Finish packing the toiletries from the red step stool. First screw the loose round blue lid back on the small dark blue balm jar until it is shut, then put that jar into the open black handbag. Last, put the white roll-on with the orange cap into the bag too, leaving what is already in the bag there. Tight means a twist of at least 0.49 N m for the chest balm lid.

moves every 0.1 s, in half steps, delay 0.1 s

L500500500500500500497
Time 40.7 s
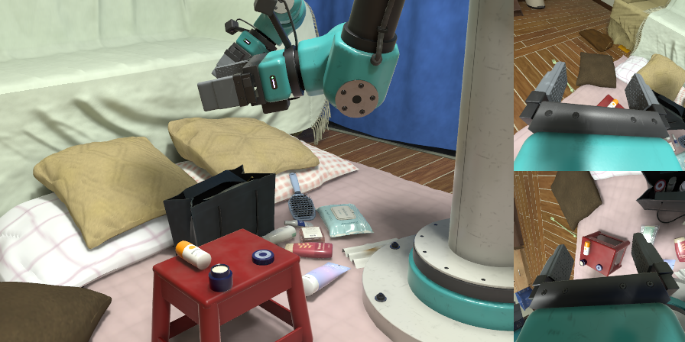C521 R485562546436576488538545581094 L483540440403518515515498599094

R502512487503504495500 L511512501502506499500
R507528468507512487500 L526530502504514499496
R512544450509522481500 L540548502503522497500
R516558438509532476500 L551560503501530496495
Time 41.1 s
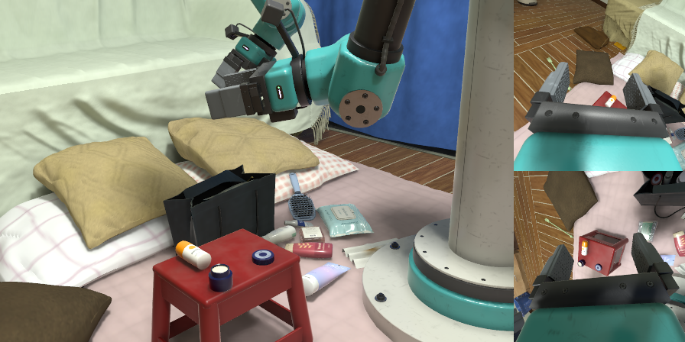C521 R486566542440580494546540579094 L487544440404518523522496597087

R517564428507542475500 L558568503498534494500
R519568421503554476500 L558570503498536492496
R522570416497564478500 L558570503494534489500
R523574413491572480500 L558568503491534490496
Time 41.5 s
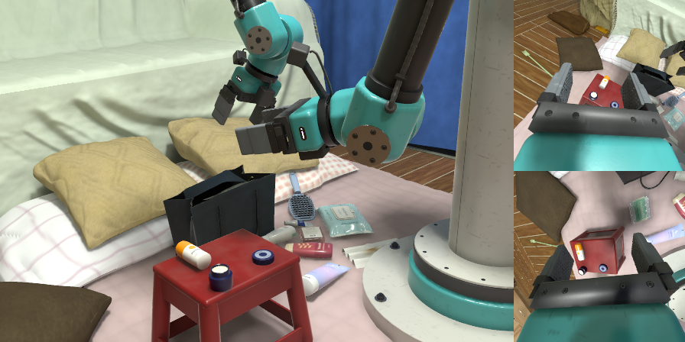C521 R490580526457589515576527559094 L499559441414523545546496589078

R521572414483578480500 L555564502488534489500
R519572412478582482495 L555564502488534487496
R520572410474584483500 L555564502486534488500
R520572410470584484485 L553564502486534488496
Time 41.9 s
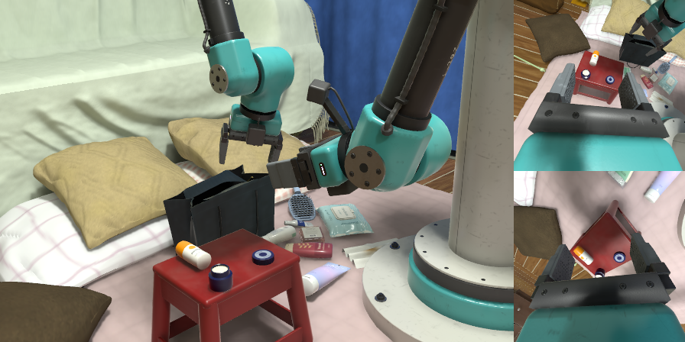C521 R495598505484596522598518494089 L513575441432535564568499573070

R518572410469578487500 L551562501484532488500
R516570411469568489484 L551560501481532487500
R513564421472554492500 L547554502484528488500
R510554432478542496500 L540546500486524490500
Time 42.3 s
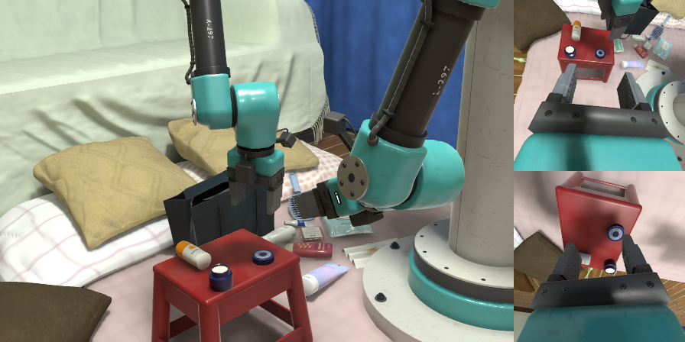C521 R499611488498600508585506448064 L523587441449547572582500558066

R508534458487524498500 L525530500489516493500
R503516484 L511514501494508495497
L503502501497502499497
R499500503498500501500
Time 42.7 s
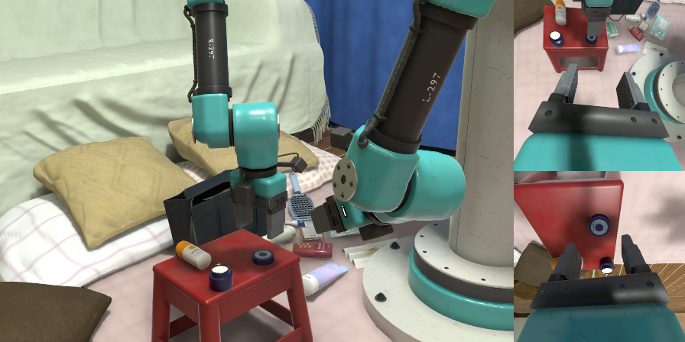C521 R500617480500600500576500435064 L527592440458553574587500550063

hold
hold
R500502500500500500497
R503514501
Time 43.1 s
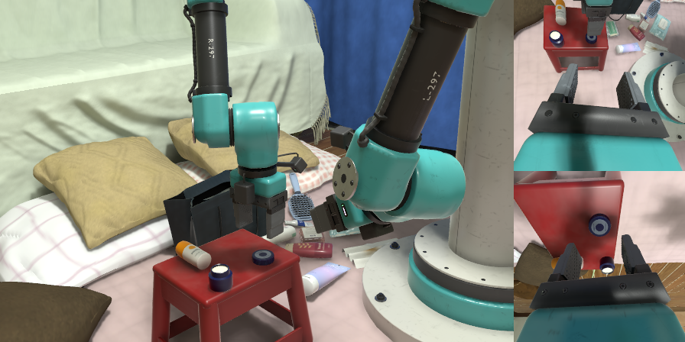C521 R500617480500600500576500435063 L527592441458553573587500550063

R505528503500500500495
R504542505
R504548505
R503546503
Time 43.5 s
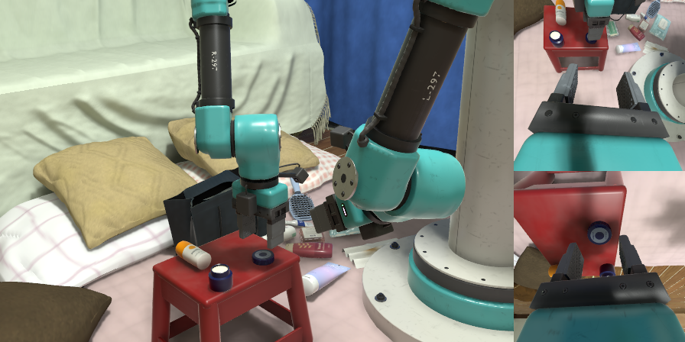C521 R501624481500600500576500435058 L527592441458553573587500550063

R500536500500500500497
R500528500
R498520501
R500512500
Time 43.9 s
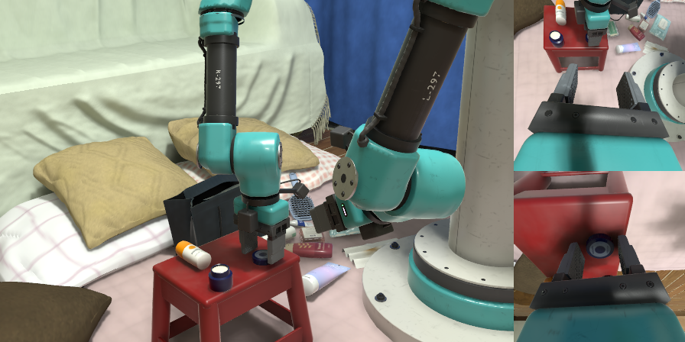C521 R501632481500600500576500435055 L527592441458553573587500550063

hold
R500500500
R500498500500500500460
R500500500500500500460
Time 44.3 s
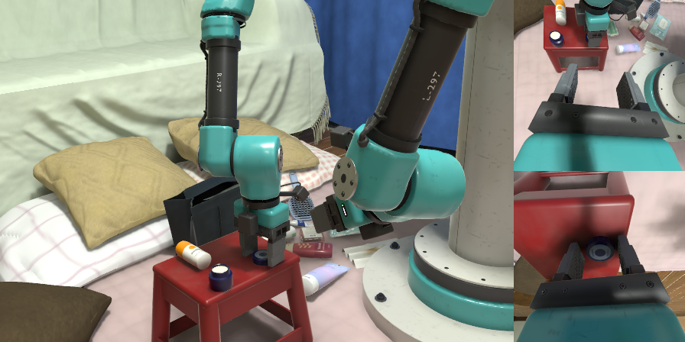C521 R501633481500600500576500435055 L527592441458553573587500550063

R500500500500500500460
R500500500500500500460
R500500500500500500490
R500500500500500500490
R500498500500500500490
R500482500
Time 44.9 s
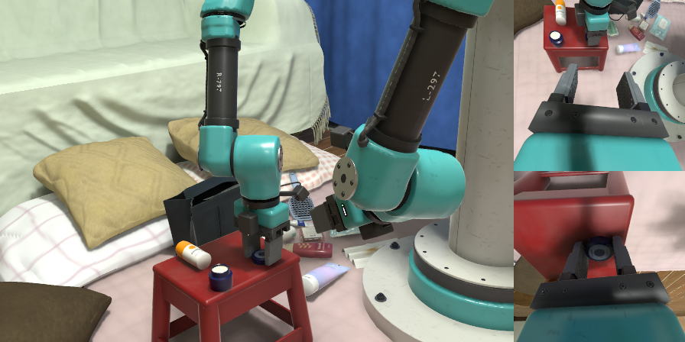C521 R501633481500600500576500435041 L527592441458553573587500550063

R497462499
R490448488503506501500
R480444477503512501500
R463452463503522501500
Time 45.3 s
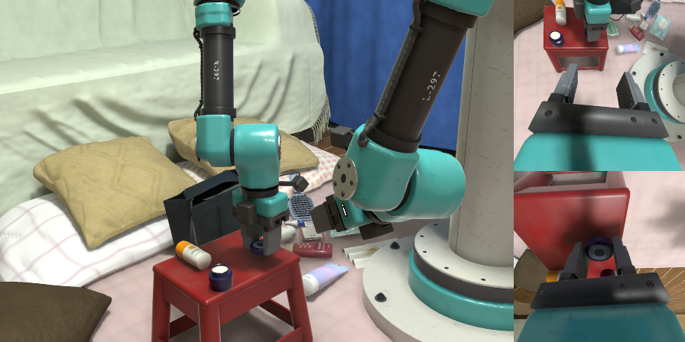C521 R500624479499600501574501433041 L527592441458553573587500550063

R451464450503530501500
R447474443503534501500
R442478443501536502500
R442480443498536501500
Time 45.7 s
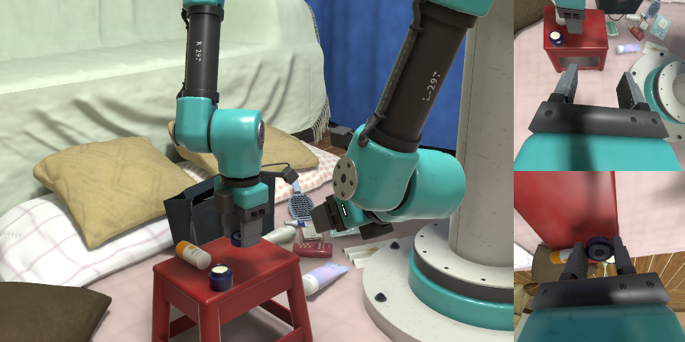C521 R491617470499600503560503420041 L527592441458553573587500550063

R447480443496534499500
R453482452494530500500
R463486463494524500500
R481494479496512499500
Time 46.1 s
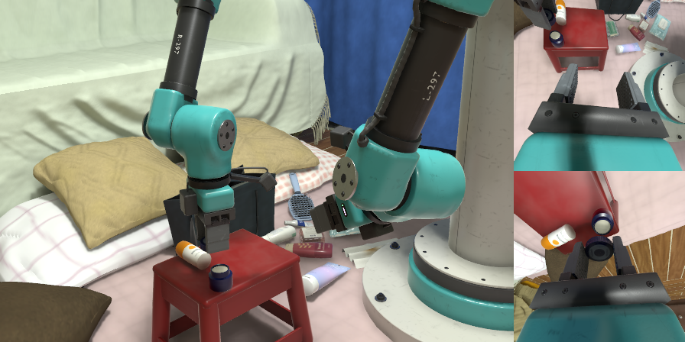C521 R478613458500600501535501406041 L527592441458553573587500550063

R494498494
hold
R500500500500500500500
R503502501
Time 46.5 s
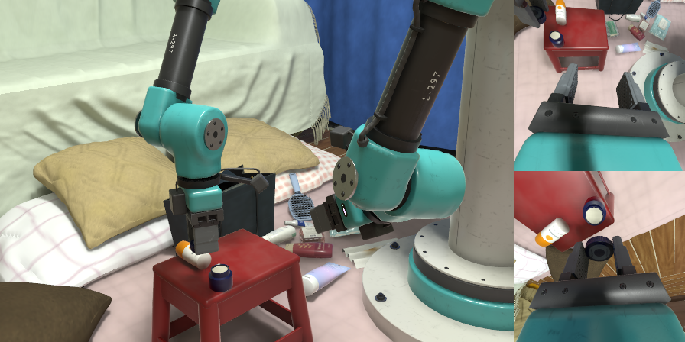C521 R476612456500600500533500405041 L527592441458553573587500550063

R508510506
R516520510
R525530513
R528536514
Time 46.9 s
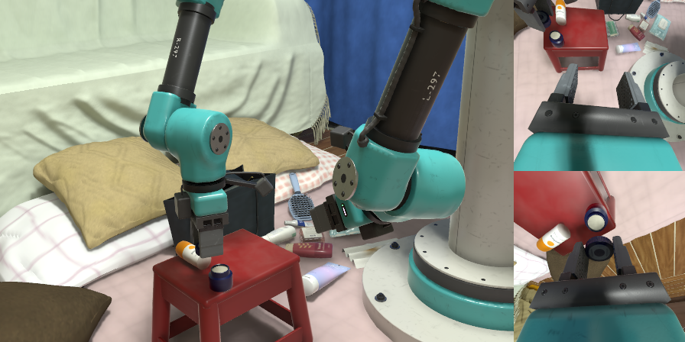C521 R479615457500600500532500405041 L527592441458553573587500550063

R520538510
R510536505
R503528503
R501522502
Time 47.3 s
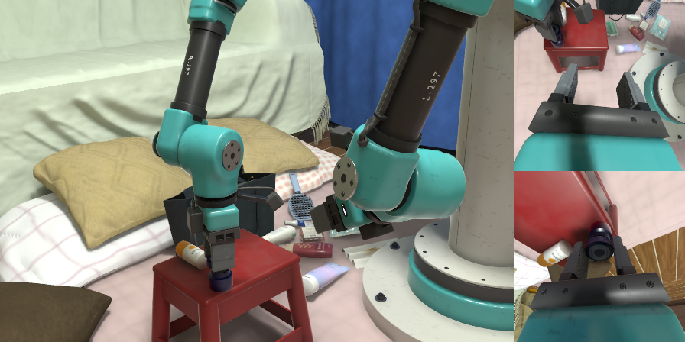C521 R483624459500600500532500405041 L527592441458553573587500550063

R500514500
R500516500502504499500
R500516500502516499500
R501514502501534502500
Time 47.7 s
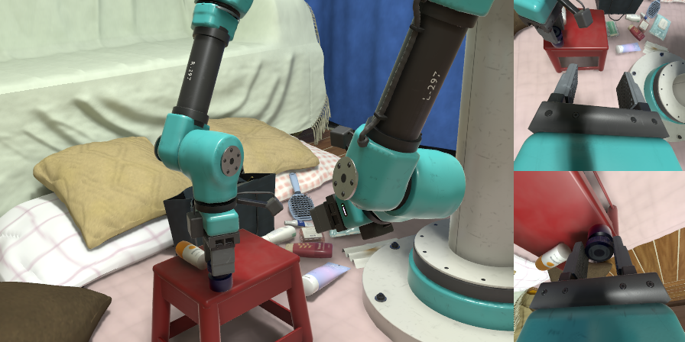C521 R482624459501600499528499404041 L527592441458553573587500550063

R501514502501556502500
R501514502502576499500
R503514501501592497500
R503514503499600498500
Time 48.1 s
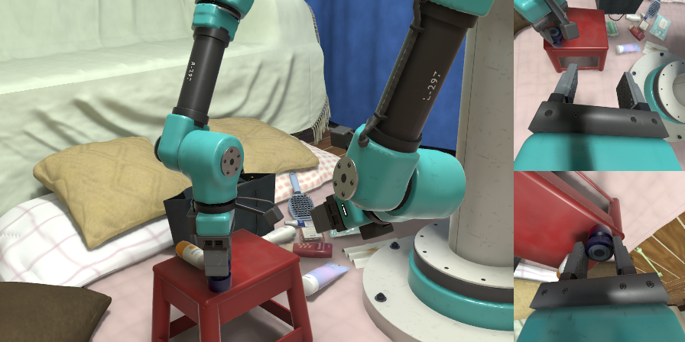C521 R482624459500600499477499403041 L527592441458553573587500550063

R503514503501606497500
R504514505501606497500
R503508503499606498500
R503506501497604499500
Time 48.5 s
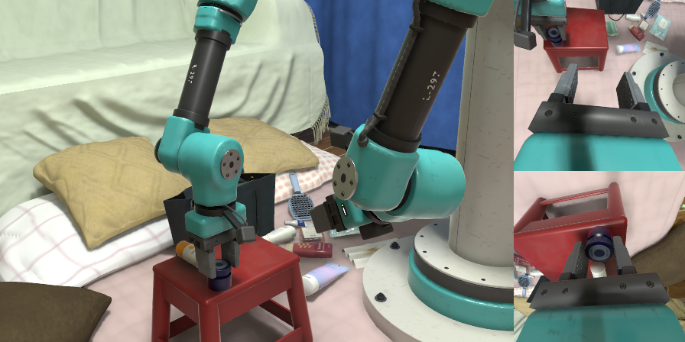C521 R482625459500600500415500447041 L527592441458553573587500550063

R502506499497606499500
R500506500498604501500
R500506500498604501500
R501506502497606499500
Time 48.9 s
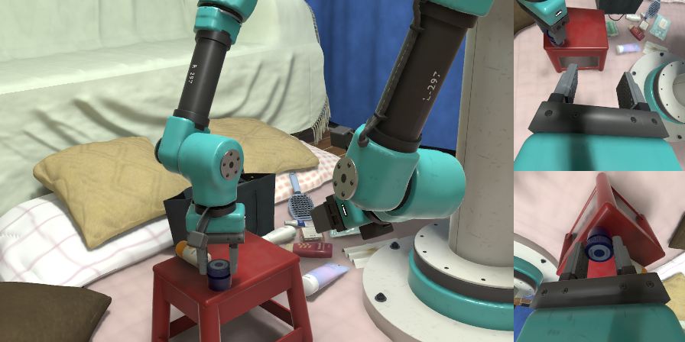C521 R482626459500600500403500523041 L527592441458553573587500550063

R501506502497604499500
R501506502500604500500
R500506500500604500500
R500506500500606500500
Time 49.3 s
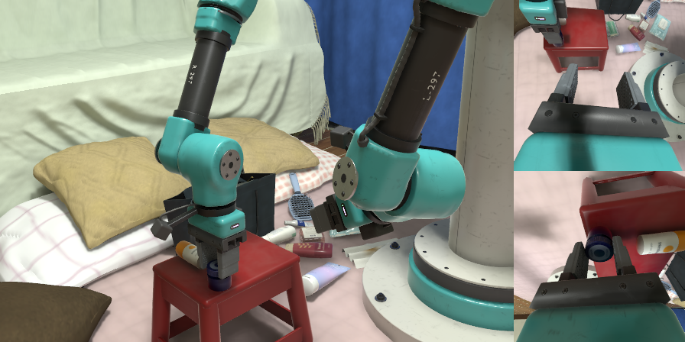C521 R482626459500600500438500579041 L527592441458553573587500550063

R501506502498606501500
R501506502498606501500
R503506501499604498500
R503504501499604498500
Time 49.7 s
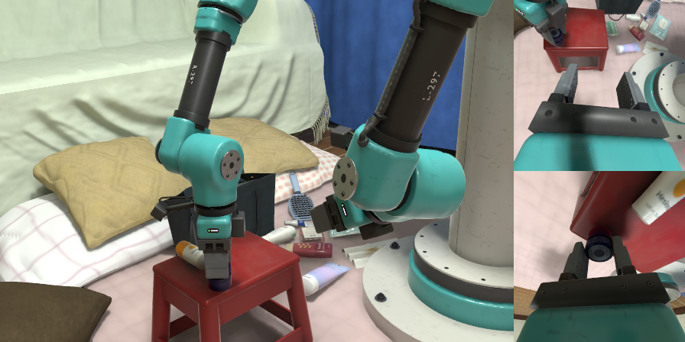C521 R482626459500600499512501599041 L527592441458553573587500550063

R503504501499604498500
R501504502499606498500
R501504502499602498500
R501504502499594498500
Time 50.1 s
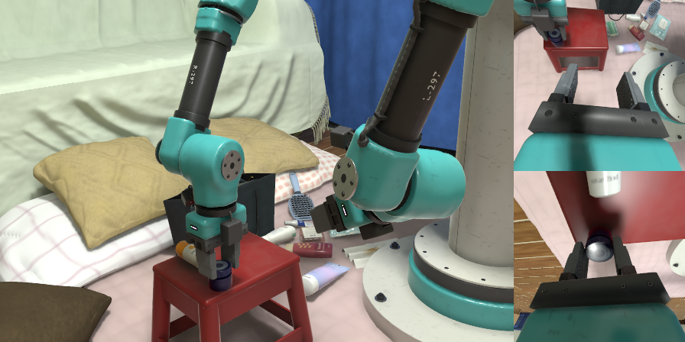C521 R482626459500600500583500555041 L527592441458553573587500550063

R503504501499580498500
R503504501499562498500
R503504501499544498500
R503504501497526499500
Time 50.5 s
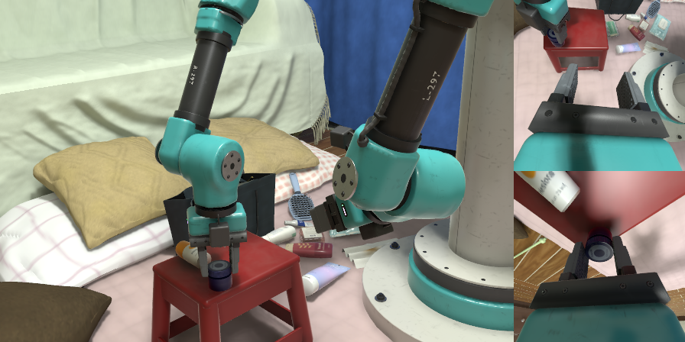C521 R482626459500600501599500510041 L527592441458553573587500550063

hold
hold
R503490501502488499500 L497502503
R503474501500474500500 L494504508
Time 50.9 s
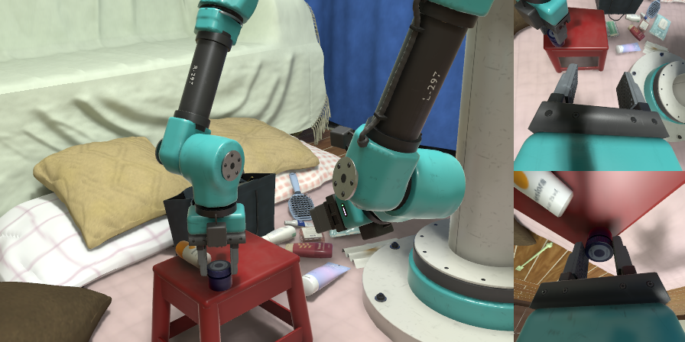C521 R483625460500600500600500510041 L527592441458553573587500550063

R503458503497452503500 L493504513
R513454507496432508500 L493504513
R519460509492420513500 L492506515
R524470511488414514500 L491506518
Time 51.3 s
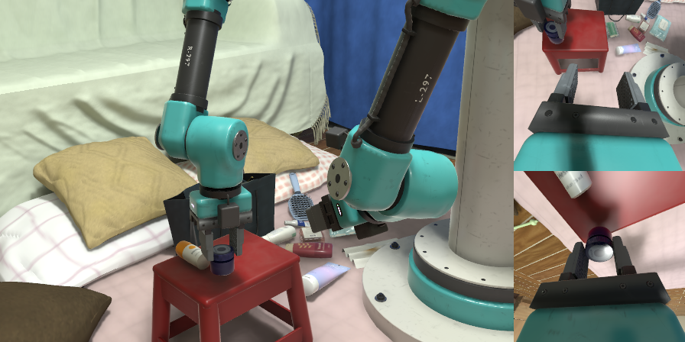C521 R485617461495600495584507553041 L525593444458553573587500550063

R527476512483412514500 L490506520
R527480512479418513500 L488508521
R527482512473444507500 L486508521502500499500
R528482510470468499500 L486508521
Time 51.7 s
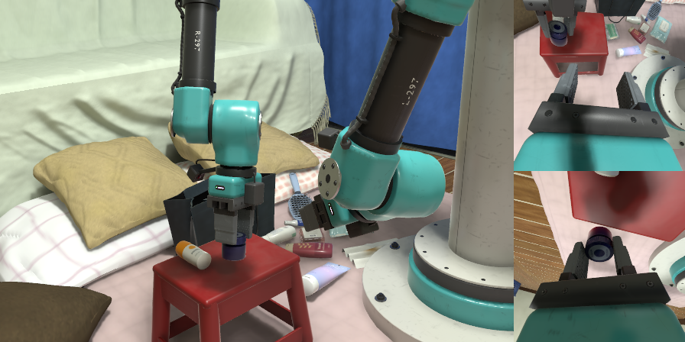C521 R489613463494597477544523587041 L523595448458553574587500550063

R523486507475482495500 L489506518
R515490508479488500500 L494506514
R513490507482490502500 L495504510
R511490507482490504500 L495504510
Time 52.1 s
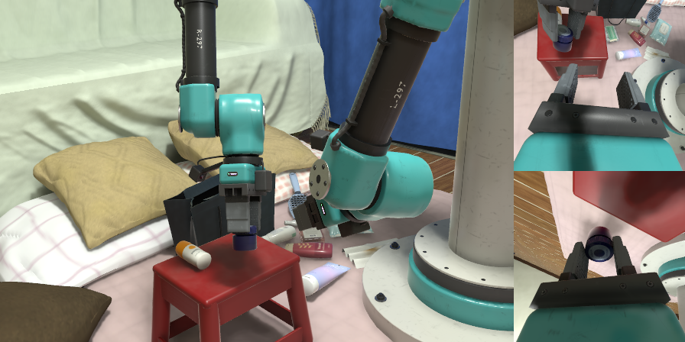C521 R494610465499591458532540586041 L521596452458553574587499550063

R517488507479478507500 L493504511
R524482511469450516500 L491506518
R534476514462428527500 L488508521
R536476516460420532500 L490508520
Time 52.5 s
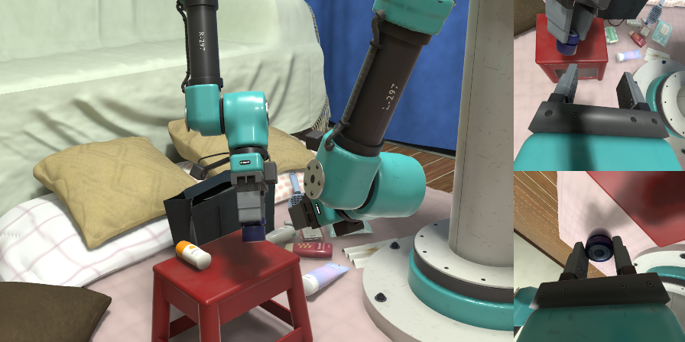C521 R498607466505582443505557582041 L519597454458553574587499550063

R536478516459422530500 L490506516498500501500
R537478518460422527500 L492504515
R535478516462428527500 L492504513
R530480514465436523500 L493504511
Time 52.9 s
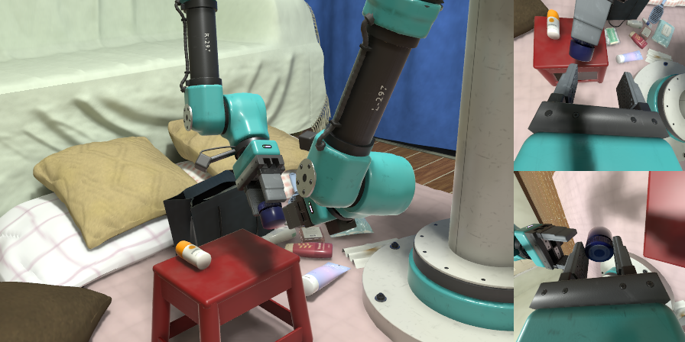C521 R507601470529563428446573542041 L517598458458553574587500550063

R522486510476452516500 L494504508
R510494505488476508500
L501500502
hold
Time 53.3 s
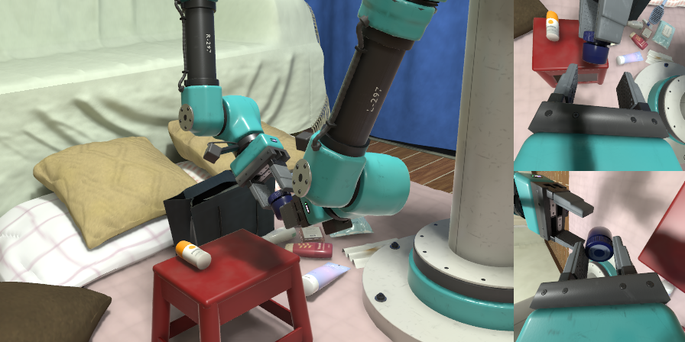C521 R510599472541557429433572520041 L516599459458553574587500550063

R499500498
hold
hold
L492506507
L481512514500500500496
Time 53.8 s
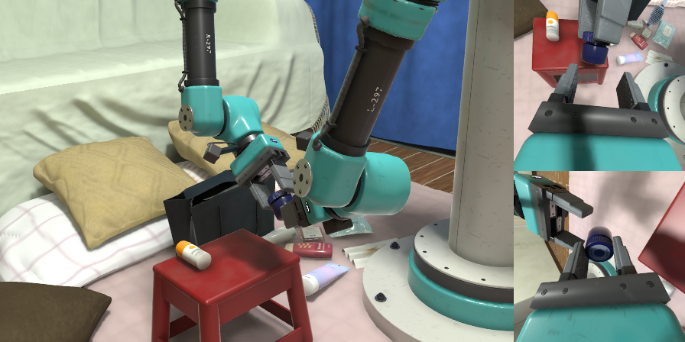C521 R509599471540557429433572520041 L516599460458553574587500550063

L477518520
L473520521500500500495
L478520524
L482518522
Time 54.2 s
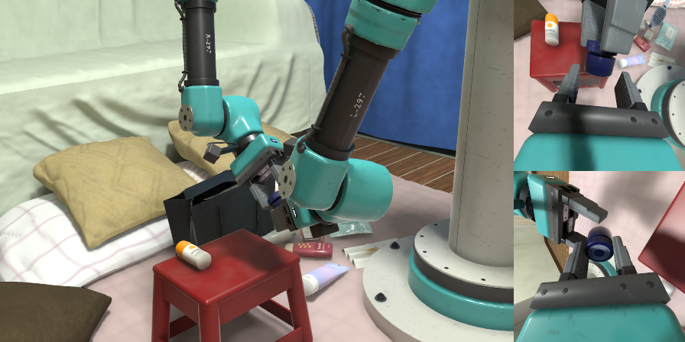C521 R509599471540558429433572520041 L511603464458553574587500549056

L487514519
L492510515500500500460
L496506508500500500460
L499502503500500500460
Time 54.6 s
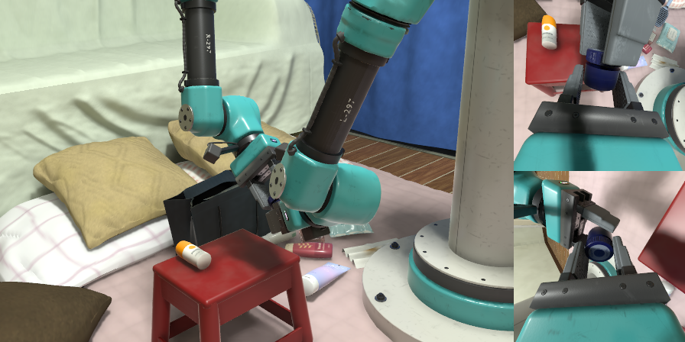C521 R510599472540558429433572520041 L509606468458553574587500549041

L500500500500500500460
R500500500501502497500 L500500500500500500490
R500500500508512485500 L500500500500500500490
R500500500518524469500 L500500500500500500490
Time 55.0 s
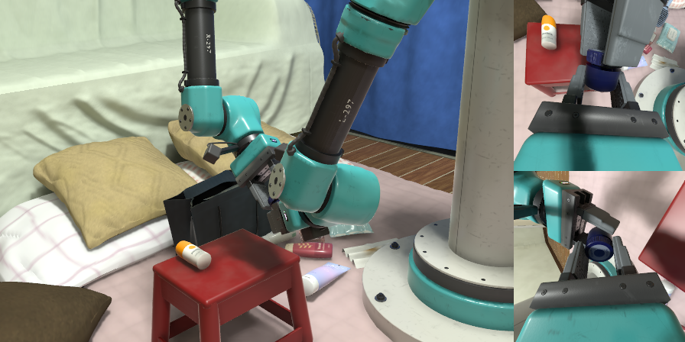C521 R509599472541557429437574524041 L509606468458553574587499549041

R500500500523532459500
R500500500526536456500
R500500500525532459500
R500500500522528462500
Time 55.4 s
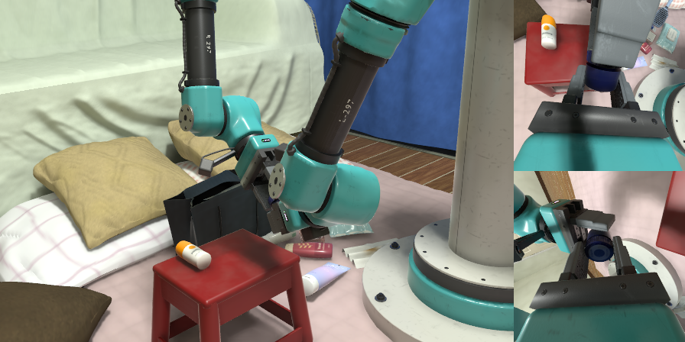C521 R509599472540558429471582550041 L509606468458553574587499550041

R500500500519526467500
R500498500514522472500 L500500500499500503500
R500498500509512482500
hold
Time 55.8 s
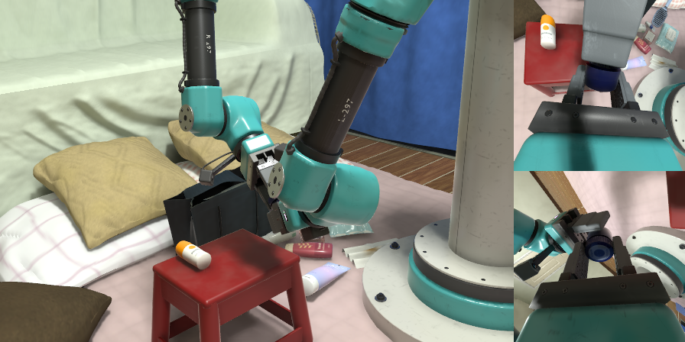C521 R510599472541557429494579560041 L509606468459553574587498549041

hold
R500500500512516479500
R500500500522528464500
R500500500523532461500
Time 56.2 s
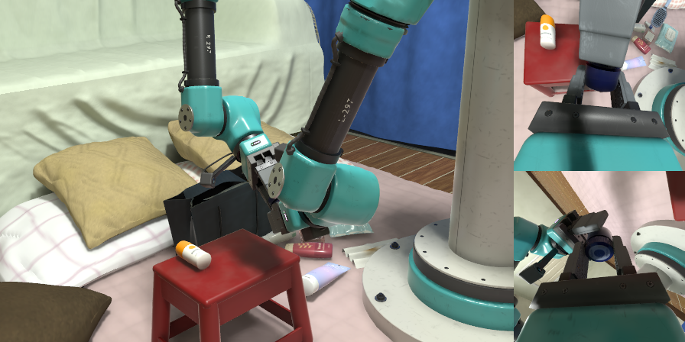C521 R510599471541557429505576565041 L509606468459553575587498549041

R500500500520530464500
R498500501514520477500
hold
R500498500503504495500
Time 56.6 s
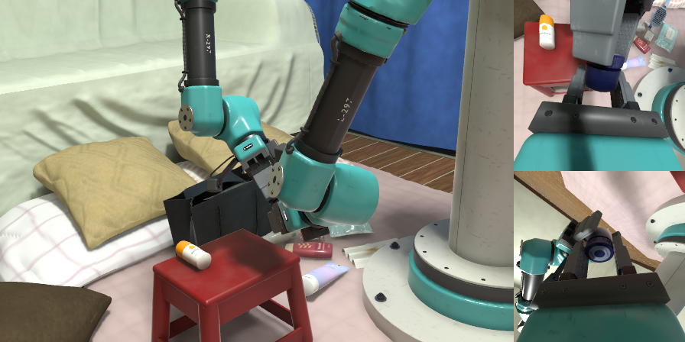C521 R509599471540558429529566570041 L509606468460553575587498548040

hold
hold
L497502499497496503514
hold
L498500501499498503500
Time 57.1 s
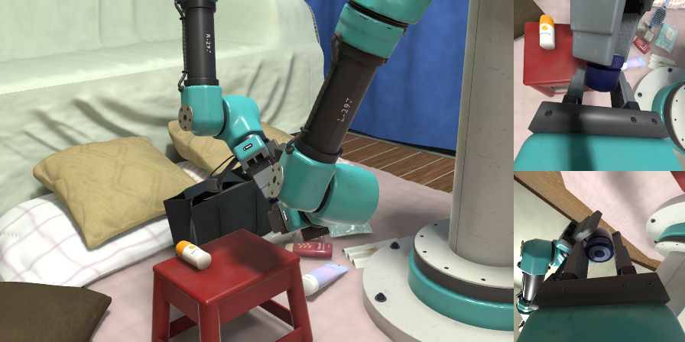C521 R509599471540558429530565570041 L509606468459553574587499549047

R500500500 L500500500
R500502506499496503500 L501498497
R494504535497484516500 L508490487
R486504569493472530500 L515480474500500500505
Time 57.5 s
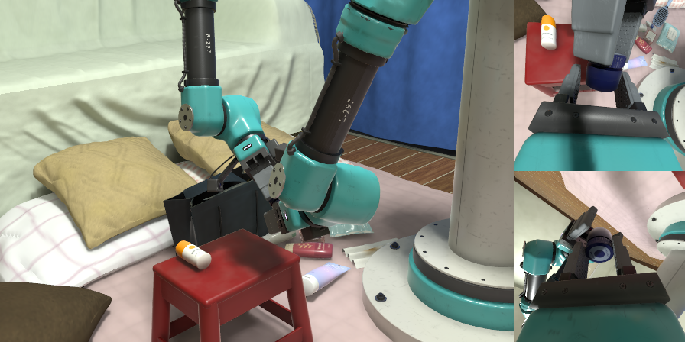C521 R509599473541558430528565570041 L509605467458553574587500549054

R481506598492462540500 L525470461502498499500
R478508616492454547500 L537458451503498497500
R477508620490448549500 L548448445506494492500
R476508623490446547500 L557438442509492489500
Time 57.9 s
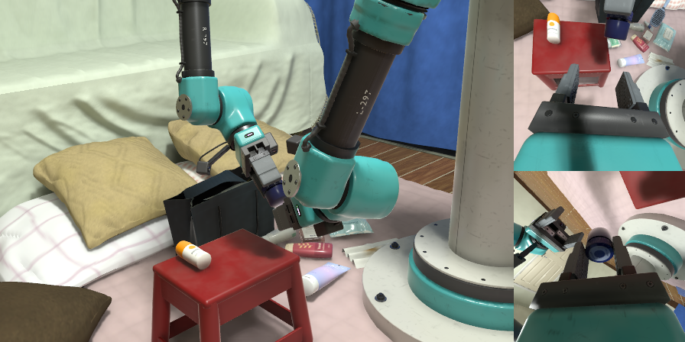C521 R505601495542566438485572568041 L515598458458553574586498551059

R475510621489446545500 L564434442511490488500
R475510621490444547500 L562436443512490490500
R475508621491442545500 L553446450510492491500
R474508624491442545500 L542456461508494493500
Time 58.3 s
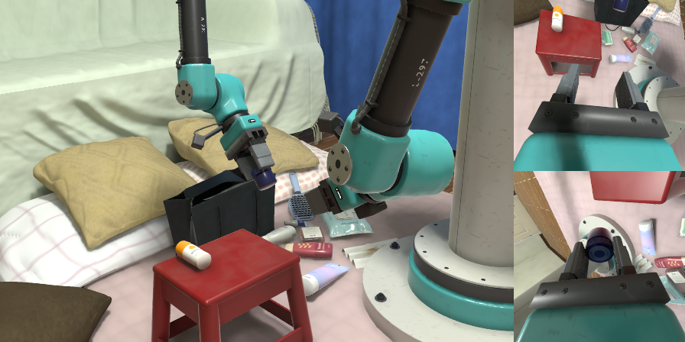C521 R500602521540576449437563545041 L529584446456551574581487557059

R474510624490442543500 L523474480505496496500
R475510621492442542500 L506492494
R475512619494442542500
R474514624494440540500
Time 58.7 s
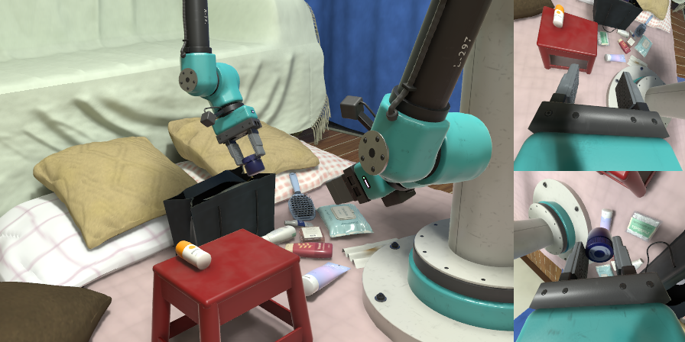C521 R495604544535584458411544513041 L533579442455550574579484559059

R473514620495440537500
R473516615497442537500 L500500500
R475520606500448534500
R479522599501454529500
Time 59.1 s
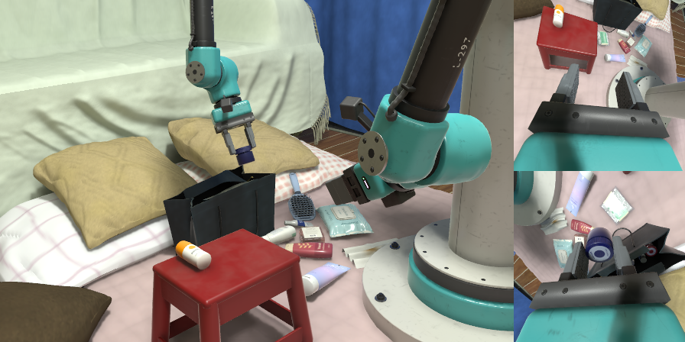C521 R489608572525592469407513465041 L533580442455550574579483559059

R479526593502458527500
R478532591504460526500
R480538588508464525500
R482544581509468522500
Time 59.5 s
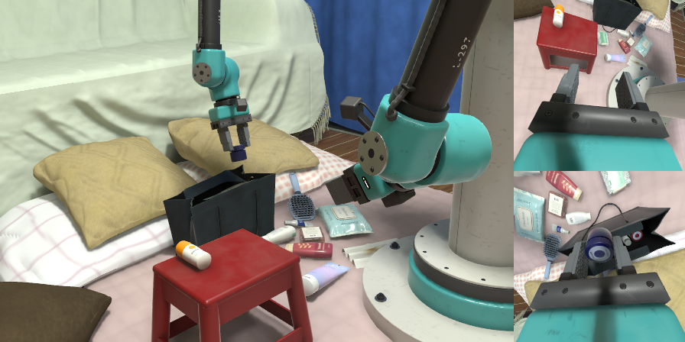C521 R485613590516596475420498441041 L533580442455550574579483559059

R484540570508474518500
R486532557507480515500
R491518532505488509500
hold
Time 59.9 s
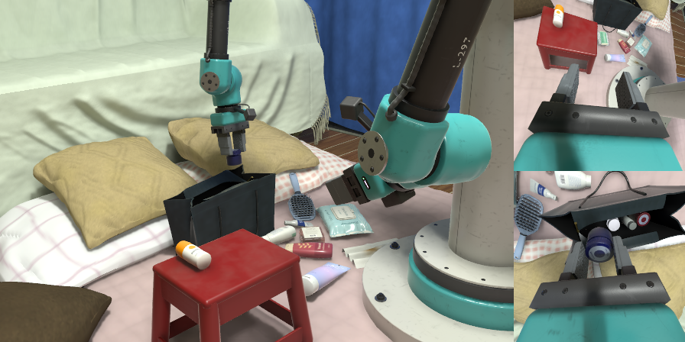C521 R482621605507598483434492426041 L533580442455550574579483559059

hold
hold
R499516496501500502500
R498534494501502504500
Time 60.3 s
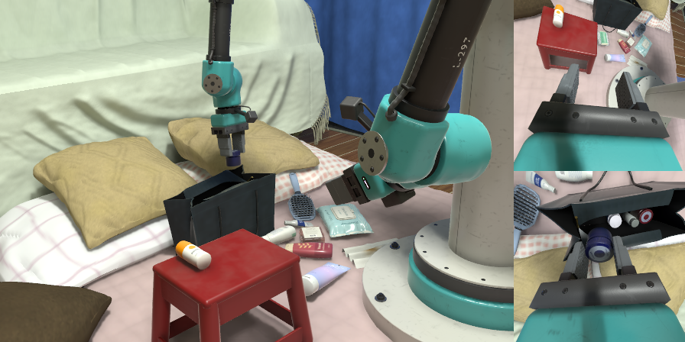C521 R482622606506599484435492424041 L533580442455550574579483559059

R500550492501502504500
R496558493504502505500
R498562494504502505500
R499560498504502505500
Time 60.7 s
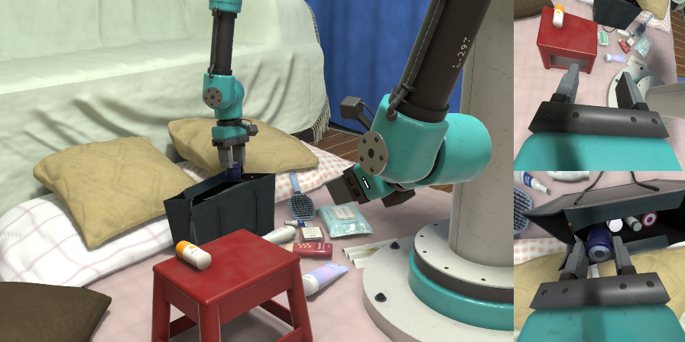C521 R481632604503599486435491425041 L533580442455550574579483559059

R499554498505500503500
R497548499505500503500
R497544499505500503500
R499542498505500503500
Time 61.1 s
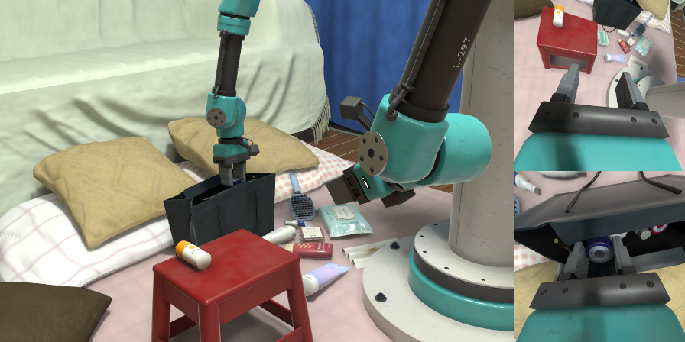C521 R481645604501599489434492425041 L533580442455550574579483559059

R499542496505500503500
R497540499506500505500
R497536499506500505500
R499528498506500505511
